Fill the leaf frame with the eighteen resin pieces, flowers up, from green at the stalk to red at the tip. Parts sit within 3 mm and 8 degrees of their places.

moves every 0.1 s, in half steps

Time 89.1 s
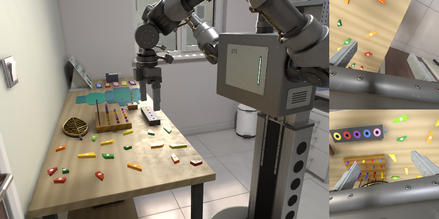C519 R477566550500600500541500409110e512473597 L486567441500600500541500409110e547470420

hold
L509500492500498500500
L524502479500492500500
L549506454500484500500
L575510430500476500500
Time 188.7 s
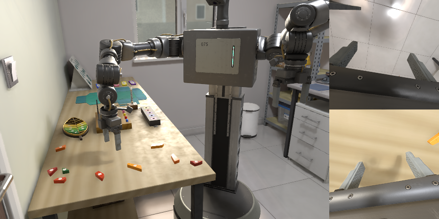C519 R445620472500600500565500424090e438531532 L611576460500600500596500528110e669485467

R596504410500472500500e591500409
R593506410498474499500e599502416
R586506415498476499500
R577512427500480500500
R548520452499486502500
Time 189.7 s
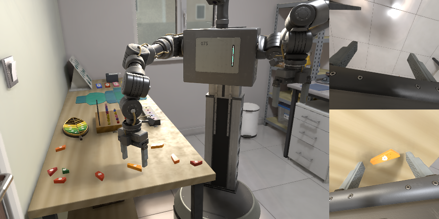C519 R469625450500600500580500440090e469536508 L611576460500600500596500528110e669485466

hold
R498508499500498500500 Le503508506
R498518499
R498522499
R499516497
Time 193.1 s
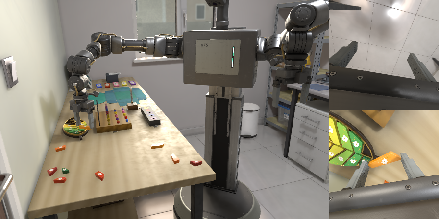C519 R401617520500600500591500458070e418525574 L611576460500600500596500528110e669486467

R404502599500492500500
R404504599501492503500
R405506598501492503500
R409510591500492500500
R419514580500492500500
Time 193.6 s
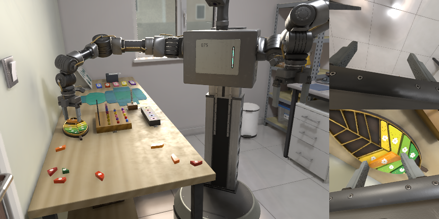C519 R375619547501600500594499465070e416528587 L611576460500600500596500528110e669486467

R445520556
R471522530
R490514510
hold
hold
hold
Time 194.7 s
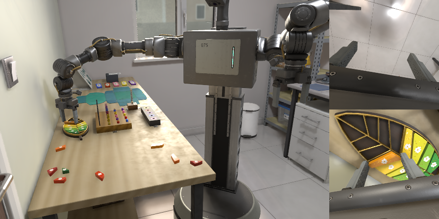C519 R369624553500600500595500467070e416532587 L611576460500600500596500528110e669486467

R501510498
R501508498
R500504500
hold
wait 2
R500500500500500500510
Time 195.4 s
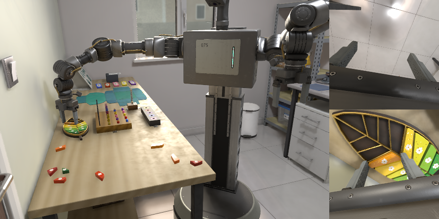C519 R369626553500600501594500467070e416533587 L611576460500600500596500528110e669486467

R500500500500500500509
hold
hold
hold
hold
R508486493500496500500
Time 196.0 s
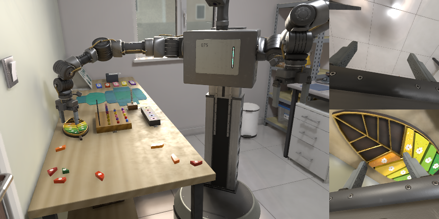C519 R369626553500600501594500467079e416533586 L611576460500600500596500528110e669486467

R520474481500488500461
R548474456500472500500
R576482433500458500500
R593488418500448500500
R602492415499442497500
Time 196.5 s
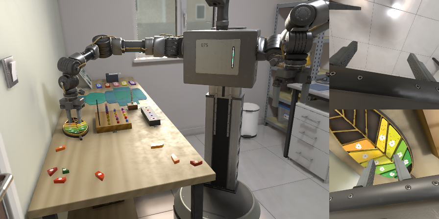C519 R381621543499600500599501489040e416529586 L611576460500600500596500528110e669486467

R604496419499442497500e505486464
R608496421500442500500e507482456
R609496427500442500500e509486448
R614498430501442498500e511488444
R614498434499442497500e515490437
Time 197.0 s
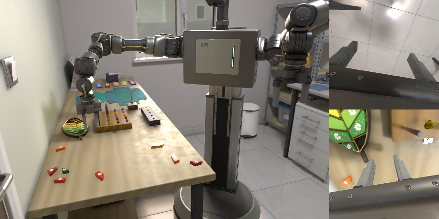C519 R411620520499600500589500545040e418525575 L611576460500600500596500528110e669486467

R616500438498442499500e518490437
R617500440498442499500e523492428
R619502446501442498500e528492424
R621500450501442498500e534490420
R625500452500442500500
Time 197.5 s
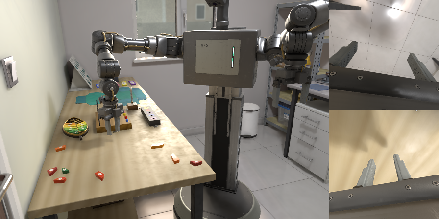C519 R441620505500600500554500584040e424523555 L611576460500600500596500528110e669486467

R623500458500442500500
R625502463499442497500
R627504467499444497500
R628506470500444500500e567498412
R620510476500448500500e570496418
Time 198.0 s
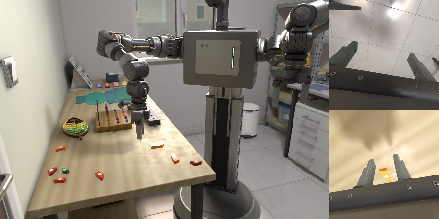C519 R473621495500600500506500600040e437522534 L611576460500600500596500528110e669486467

R609512479500454500500e566504429
R571518488500470500500e545516454
R535522495498484499500e523518476
R509518501
hold
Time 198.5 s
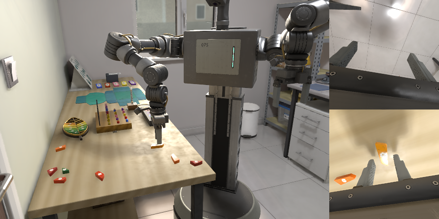C519 R490625491500600500481500598040e448525522 L611576460500600500596500528110e669486467

hold
hold
R499508497 Le503508506
R498518499
R497520501
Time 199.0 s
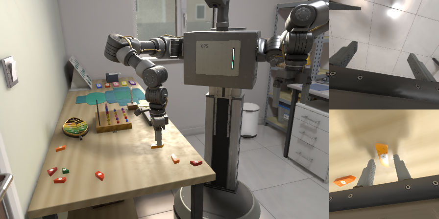C519 R490627491500600500482500598040e447527523 L611576460500600500596500528110e670487468

R498516499
R500512500
hold
hold
R499500502502500501460
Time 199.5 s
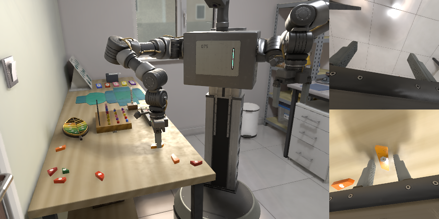C519 R490630491500600500482500598040e447529522 L611576460500600500596500528110e670487468

hold
hold
hold
hold
hold
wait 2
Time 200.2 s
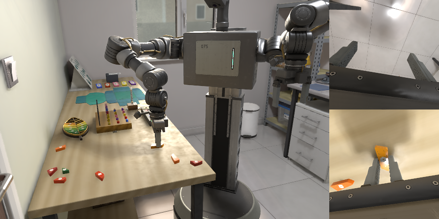C519 R489630491500600500482499598020e448529522 L611576460500600500596500528110e670487468

R494480499498504499500
R478462499498510499500
R438454499500526500500
R399458500500542500500
R374468502501554498500e438476573
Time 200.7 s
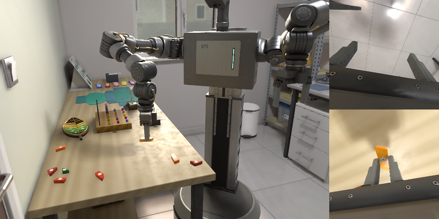C519 R475621491500600500504500600020e440523530 L611576460500600500596500528110e670487468

R368478509501558498500
R368486517502560501500
R370490522501560503500
R374492531499562502500
R374494538499564502500e462500570
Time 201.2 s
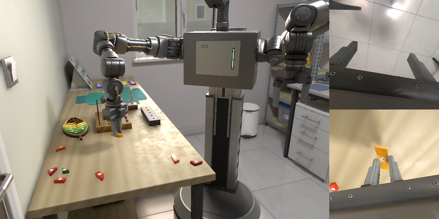C519 R441617497500600500555500583020e427523549 L611576460500600500596500528110e670487468

R377496549500564500500
R382498557500564500500
R389500565502564501500
R394500573502562501500
R398500582501564503500
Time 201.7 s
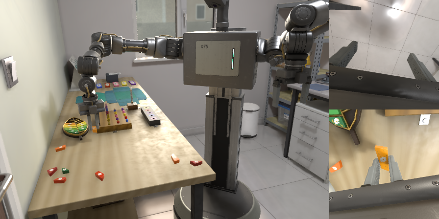C519 R412617514501600500592499540020e420525568 L611576460500600500596500528110e670487468

R402502587499564502500e481506577
R408502595500562500500
R415502599500560500500
R423504606502560501500
R427506610502558501500
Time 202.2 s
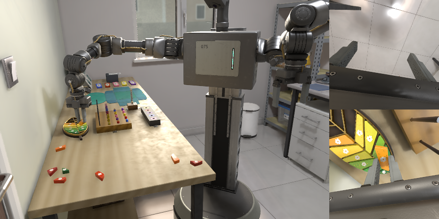C519 R390618540501600500599499485020e416528589 L611576460500600500596500528110e670487468

R435510608502554501500
R446514598499548502500
R466518568499532502500
R484520537500516500500
R496514511502506501500
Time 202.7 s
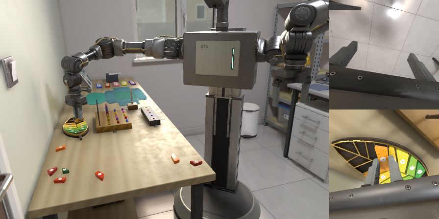C519 R380622558500600500590500456020e416532602 L611576460500600500596500528110e670487468

R499506502
hold
hold
hold
hold
R501502498
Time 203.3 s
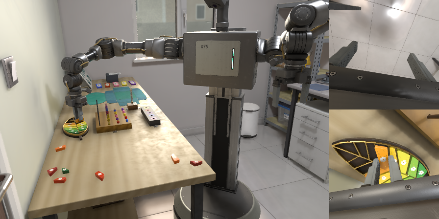C519 R380623558500600500590500456020e416532602 L611576460500600500596500528110e670487468

R503506499
R502508501
R500508500
R500508500
R500510500
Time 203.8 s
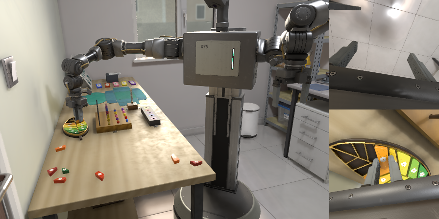C519 R380625558500600500590500456020e416533602 L611576460500600500596500528110e670487468

R500508500
hold
hold
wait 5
R501500503
hold
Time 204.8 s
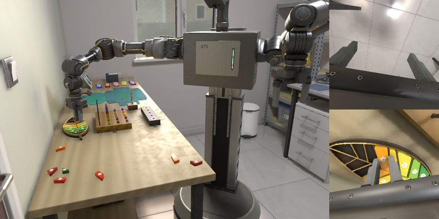C519 R380626558500600500590500456020e416534602 L611576460500600500596500528110e670487468

hold
R502498501501500498510
R502498501501500498509
hold
hold
R500500500
